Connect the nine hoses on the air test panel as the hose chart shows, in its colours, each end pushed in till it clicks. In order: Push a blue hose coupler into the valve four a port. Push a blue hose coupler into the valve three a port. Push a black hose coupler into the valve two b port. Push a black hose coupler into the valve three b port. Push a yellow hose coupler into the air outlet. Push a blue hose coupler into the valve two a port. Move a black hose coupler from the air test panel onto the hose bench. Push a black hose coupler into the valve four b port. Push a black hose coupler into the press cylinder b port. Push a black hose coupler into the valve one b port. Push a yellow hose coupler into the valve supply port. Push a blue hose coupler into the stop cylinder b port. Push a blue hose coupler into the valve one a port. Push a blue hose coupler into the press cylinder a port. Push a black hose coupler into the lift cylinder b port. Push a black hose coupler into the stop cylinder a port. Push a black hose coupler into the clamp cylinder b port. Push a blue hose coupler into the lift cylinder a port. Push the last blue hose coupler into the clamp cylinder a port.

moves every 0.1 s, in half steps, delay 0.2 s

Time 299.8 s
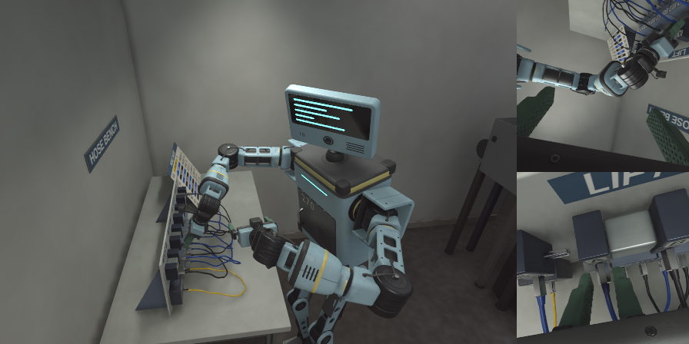C529 R428725498451587492485501599025e469660577 L495657452472532591404500471110e583657383

R528454538500510500500
R530454565502520499500
R526464594502528499500
R519476612500530500500
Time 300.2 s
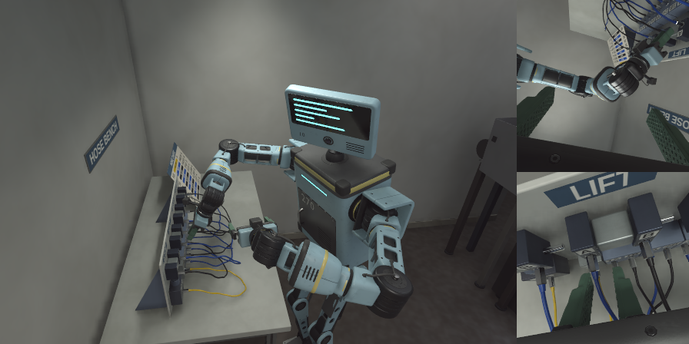C529 R434715508450586497496501600025e470655584 L495657452472531591404500471110e583657383

R513488624500532500500
R510494627502532499500
R508498628502530499500
R508502626502528499500
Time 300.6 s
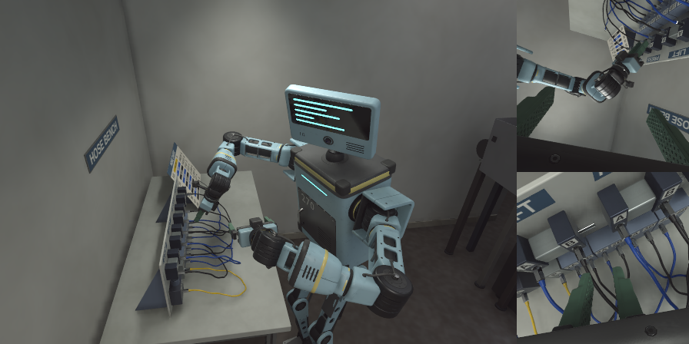C529 R437712531450586507516501599025e474654603 L495657452472532591404500471110e583657383

R508504628500528500500e547506593
R506508627500526500500
R506510627502526499500
R504514624502524499500
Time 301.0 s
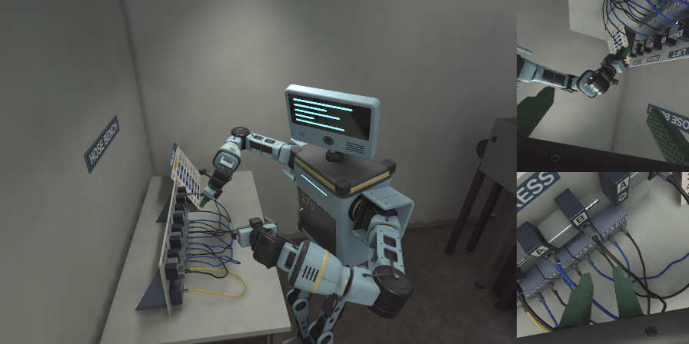C529 R439712559452586517535501594025e484656624 L495657452472531591404500471110e583657383

R501516623500524500500
R500520623500524500500
R499524622500524500500
R498528620500524500500
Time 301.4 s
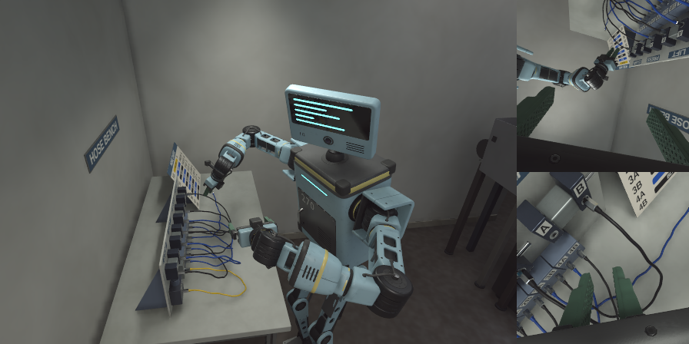C529 R440716586456586525552501586025e499661640 L495657452472532591404500471110e583657383

R494532622500526500500
R493540618502526499500
R490544612500526500500
R487548611500528500500
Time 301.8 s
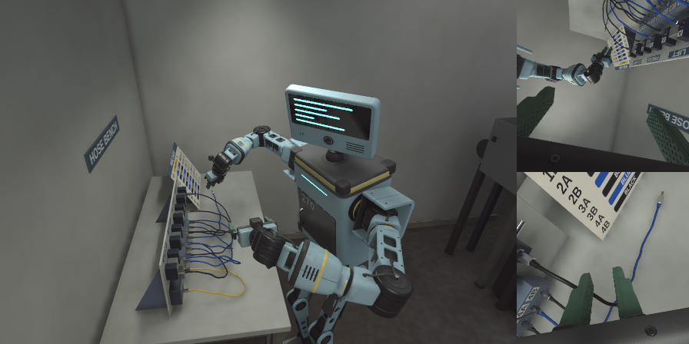C529 R439724615463586534568500573025e512665649 L495657452472532591404500471110e583657383

R486552612500528500500
R486558608500528500500e510508502
R486562603500530500500e497508497
R485566597500530500500
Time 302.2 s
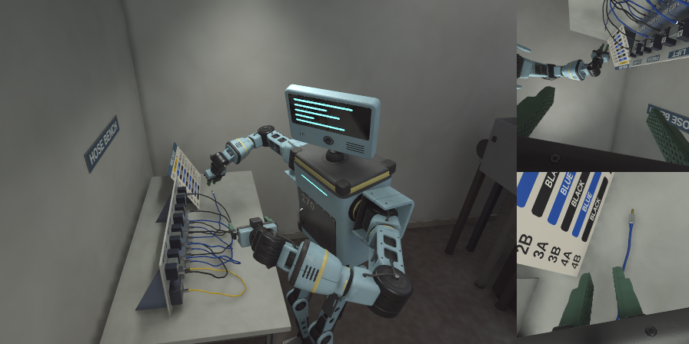C529 R436735636470587540581500559025e517666652 L495657452472532591404500471110e583657383

R484566589498526501500
R487566577500522500500
R488560560500518500500
R493544538500512500500
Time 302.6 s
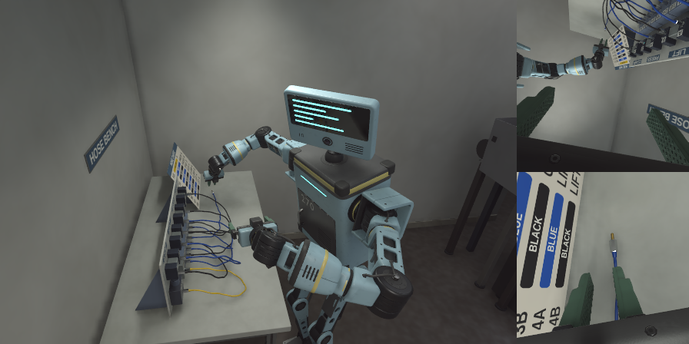C529 R434749657479587545591500541025e512667649 L495657452472532591404500471110e583658383

R497530523500508500500
R498514510
R499504503e494494496
hold
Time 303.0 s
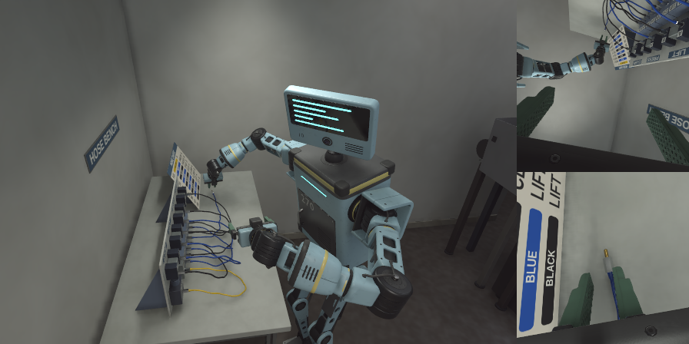C529 R433756663483587546594500535025e508668647 L495657452472532591404500471110e583658383

hold
R503512505
R499518507
R499528512
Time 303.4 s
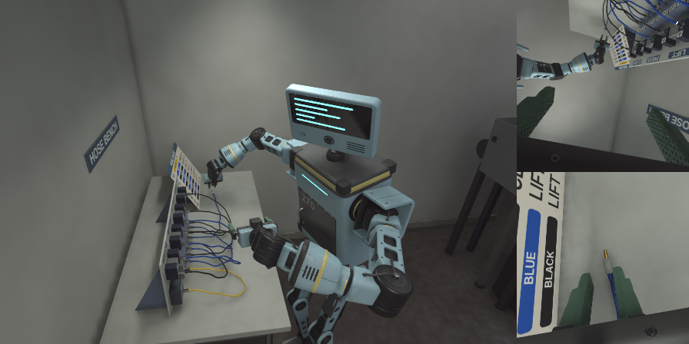C529 R433757663483587547594500535025e507667646 L495658452472532591404500471110e583657383

R500536513
R499538512
R500534509
R499526507
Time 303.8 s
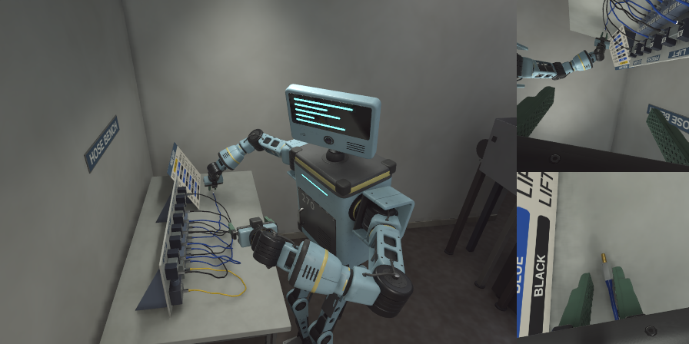C529 R433764666483587546594500535025e503669644 L495657452472532591404500471110e583657383

R498522505
R499516503
R499512503
hold
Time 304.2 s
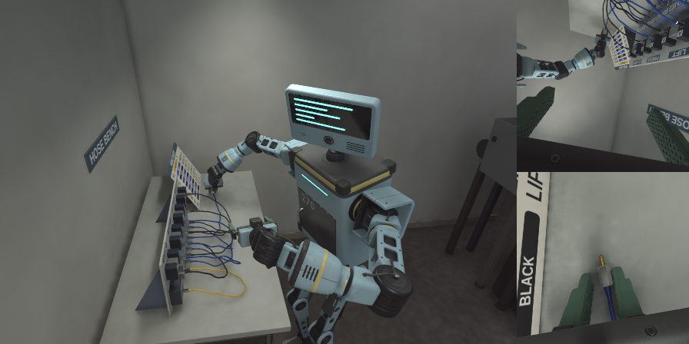C529 R432769667483587546594500535025e501671641 L495657452472532591404500471110e583657383

hold
hold
R500500500500500500476
hold
hold
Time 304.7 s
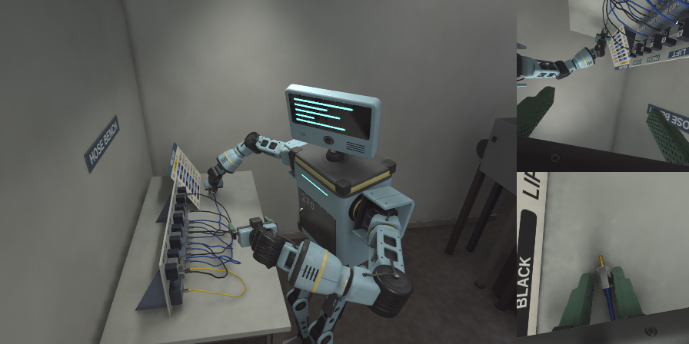C529 R432770667483587546594500535024e500671641 L495657452472532591404500471110e583657383

hold
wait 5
R502500499
hold
hold
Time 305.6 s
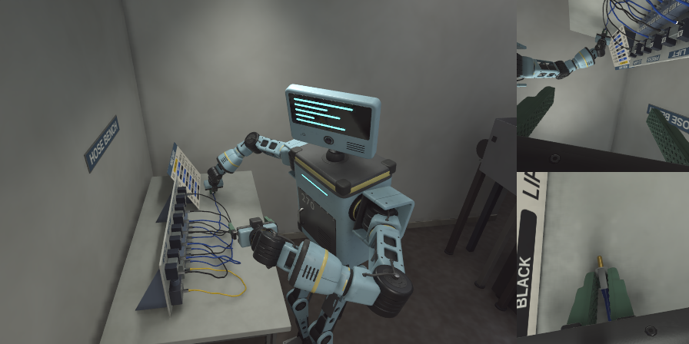C529 R432770667483587547594500535014e500671641 L495657452472532591404500471110e583657383

hold
R507494497
R518486492499496498500
R538474482497490495500
R558468473493486490500
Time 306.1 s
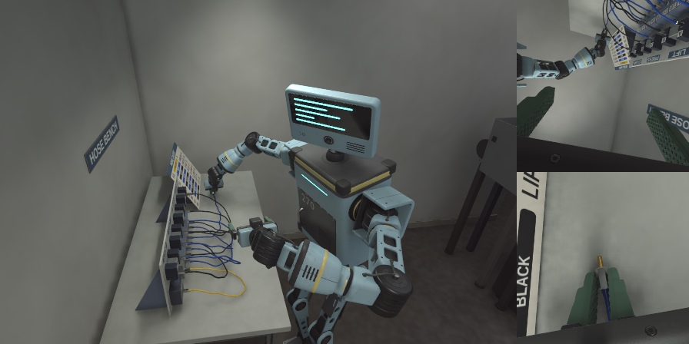C529 R433769666482587546593500536014e503670643 L495657452472532591404500471110e583657383

R577466458491482484500
R590470443491478480500
R592472427491478476500
R589476417490480474500
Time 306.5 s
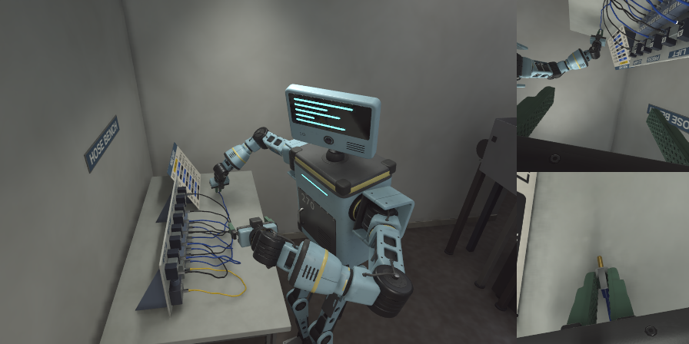C529 R447762659485590540588494547014e518666652 L495657452472532591404500471110e583657383

R584478406492482473500
R579478400495482474500e513502505
R569476396495484476500
R561474393496486478500
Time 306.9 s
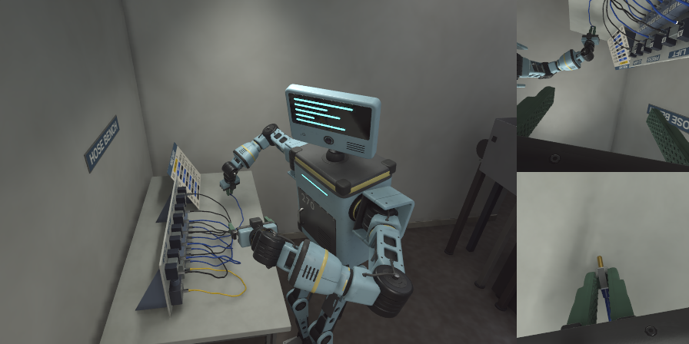C529 R466756640496594533578482560014e525665655 L495657452472532591404500471110e583657383

R555472389497486479500
R547472388498488481500
R538470386500488485500
R531468385499486487500
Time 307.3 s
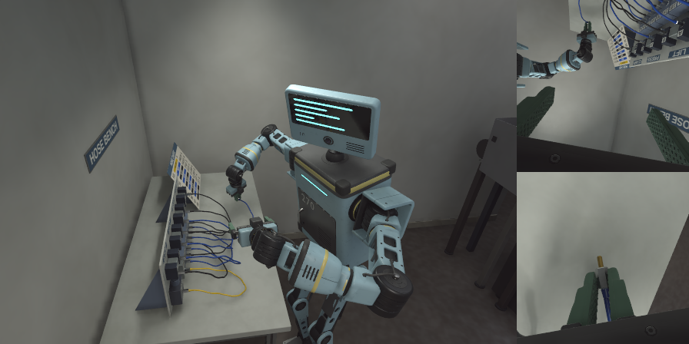C529 R479750614508595531567472569014e518665652 L495657452472532591404500471110e583657383

R521464383498484492500
R511460385500482496500e412500437
R496456387500480500500
R480454390499476507500
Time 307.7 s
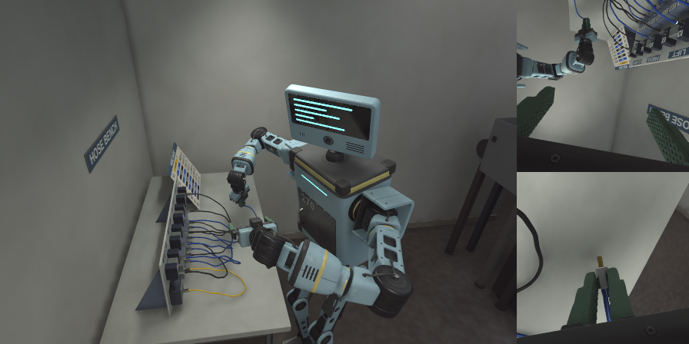C529 R483743592510594531558469575014e501667642 L495657452472532591404500471110e583657383

R463452400498472514500
R444448411494466520500
R422450435492462526500e471476461
R405454460489458529500
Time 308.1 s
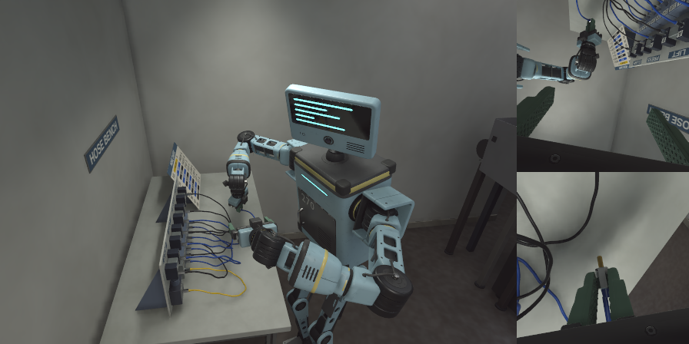C529 R477732569497595531544473586014e485664626 L495657452472532591404500471110e583657383

R393462488486456531500
R387470512485456529500
R385482533484458527500
R388492543485462525500
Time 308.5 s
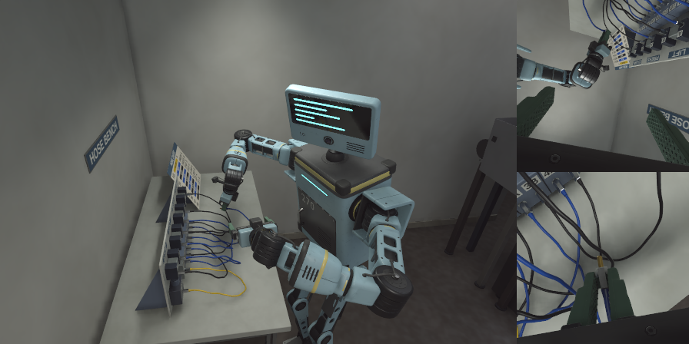C529 R453723563466593515515489598014e488661629 L495657452472532591404500471110e583657383

R401502543489468518500
R418508538492476512500
R436514527495484509500
R450518521496488506500
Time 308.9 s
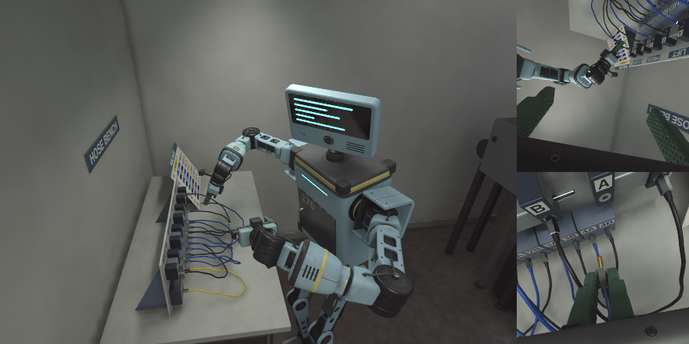C529 R432722571453588498492498600014e497663639 L495657452472532591404500471110e583657383

R468514512497492503500
R479508507498496501500
hold
R498502501
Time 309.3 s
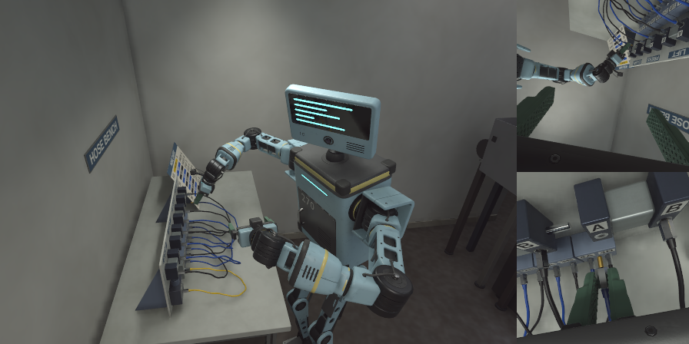C529 R425725574450587493486500599014e497664639 L495657452472532591404500471110e583657383

hold
hold
R495500503500498500500
R488500503
R482498504500498500500
